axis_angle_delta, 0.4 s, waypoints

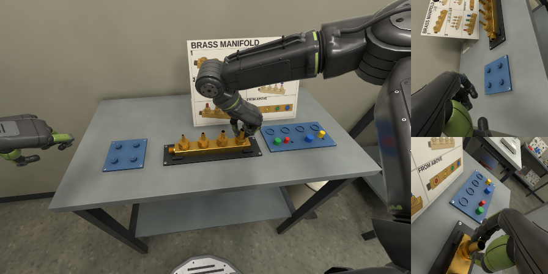R 459 -169 963, 0 0 -100, -1 -100 0, 12, tips 14 31 125, 24 58 125, 6 59 125, -10 43 56, -22 42 51. L 389 327 1021, 32 19 -93, -50 86 0, 22, tips 17 -21 106, 17 -73 107, 6 -43 74, -10 -40 66, -21 -39 60. Base. Head -7 47. Camera 101 -7 1347, 67 -8 -74, -12 -99 0

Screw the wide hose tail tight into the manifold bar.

right position: 0.1 -0.1 0.0; rotation: 0.01 0.00 1.00 32.0; gripper: 4.2; thumb: 0.1 -1.7 -0.1; index: 0.0 1.7 0.0; middle: 0.0 1.6 0.0; ring: 0.0 -0.3 0.4; little: 0.1 -0.2 0.3
left position: 0.0 0.0 0.0; rotation: -0.67 0.27 -0.69 0.4; gripper: 2.2; thumb: 0.0 0.0 0.0; index: 0.0 0.0 0.0; middle: 0.0 0.0 -0.1; ring: 0.0 -0.1 0.0; little: 0.0 0.0 0.0
base: 0.0 0.0 0.0
head: -0.1 0.0
